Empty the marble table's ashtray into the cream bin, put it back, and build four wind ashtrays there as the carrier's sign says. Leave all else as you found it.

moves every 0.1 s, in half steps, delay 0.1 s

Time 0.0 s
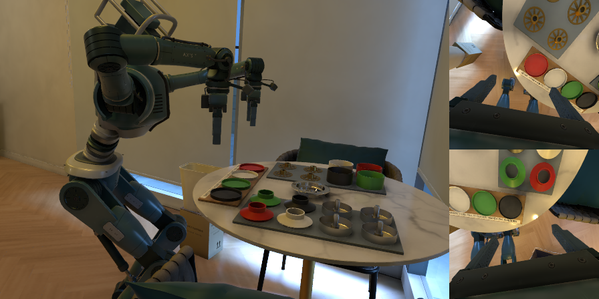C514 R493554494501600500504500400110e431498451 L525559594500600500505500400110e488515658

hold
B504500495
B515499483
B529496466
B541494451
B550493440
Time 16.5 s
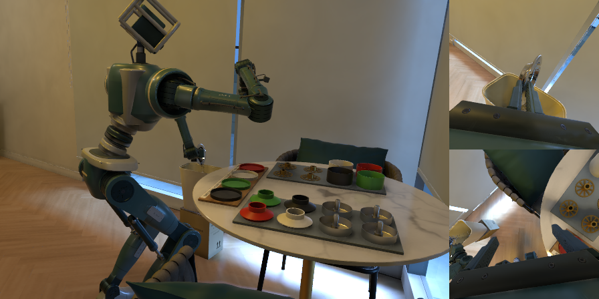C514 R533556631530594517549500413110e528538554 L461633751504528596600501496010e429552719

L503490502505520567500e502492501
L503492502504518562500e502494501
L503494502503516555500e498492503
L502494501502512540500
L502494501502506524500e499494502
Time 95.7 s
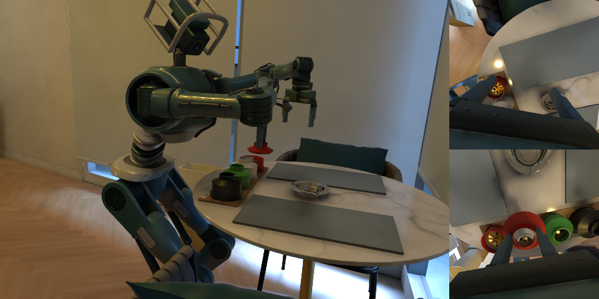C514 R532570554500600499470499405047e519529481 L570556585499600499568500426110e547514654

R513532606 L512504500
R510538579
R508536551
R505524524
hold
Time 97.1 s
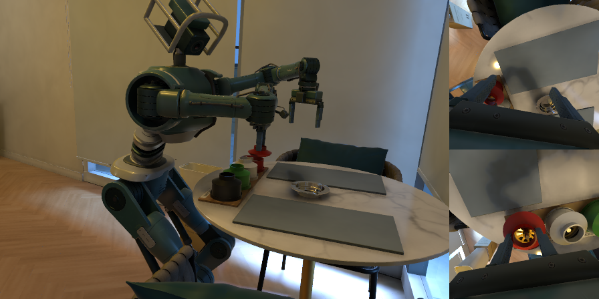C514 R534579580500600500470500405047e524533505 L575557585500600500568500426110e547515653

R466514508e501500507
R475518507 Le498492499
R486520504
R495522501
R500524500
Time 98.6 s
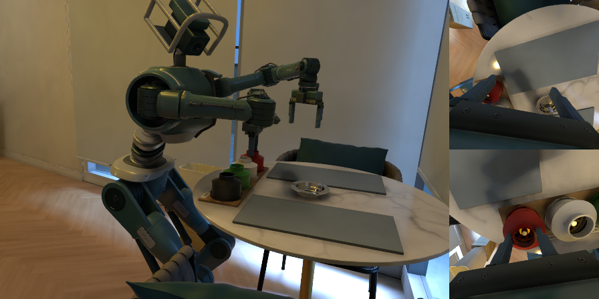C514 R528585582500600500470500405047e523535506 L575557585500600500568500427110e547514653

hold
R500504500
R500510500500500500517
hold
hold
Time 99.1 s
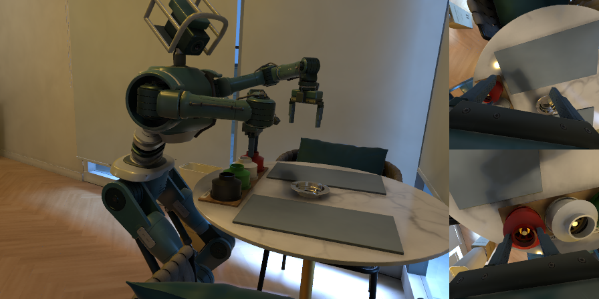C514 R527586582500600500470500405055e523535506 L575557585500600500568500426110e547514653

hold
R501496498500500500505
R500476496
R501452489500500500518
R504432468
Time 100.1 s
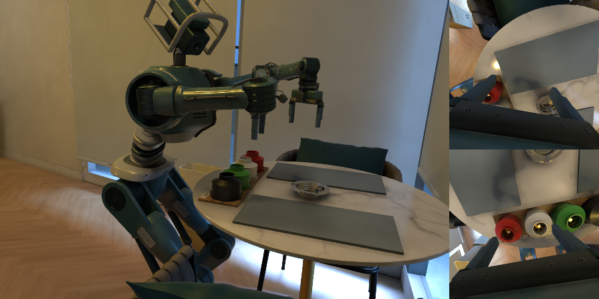C514 R530564564501600500470500405110e521523490 L575557585500600500568500426110e547514653

R510472423e466464430
R506484441
R503496467
hold
R500502500500502500500
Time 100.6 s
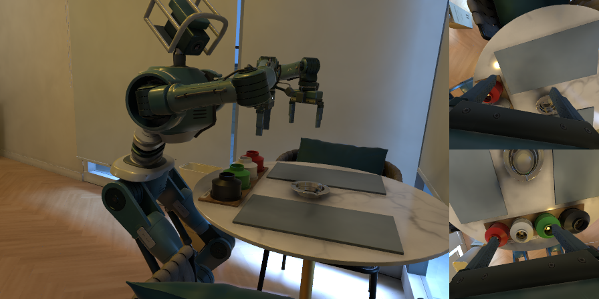C514 R532557546501600500470500405110e514516474 L575557585500600500568500426110e547514653

hold
hold
hold
hold
hold
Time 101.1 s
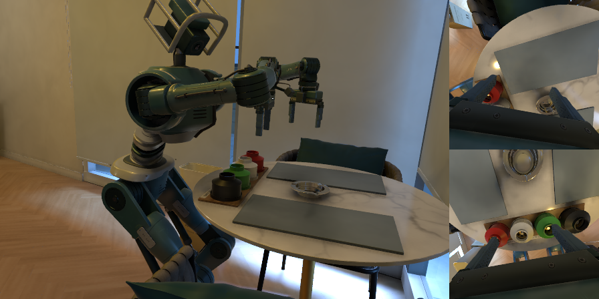C514 R531557546501600500469500405110e514516474 L575557585500600500568500426110e547514653

hold
hold
hold
hold
hold
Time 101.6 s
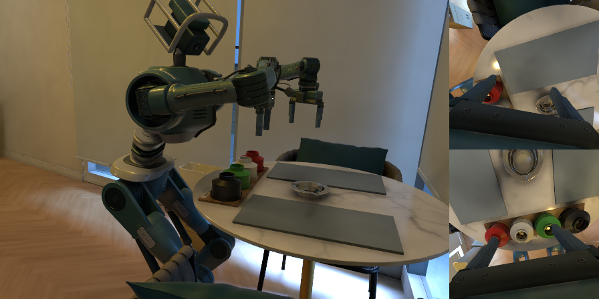C514 R532557546501600500469500405110e514516474 L575557585500600500568500426110e547514653

done
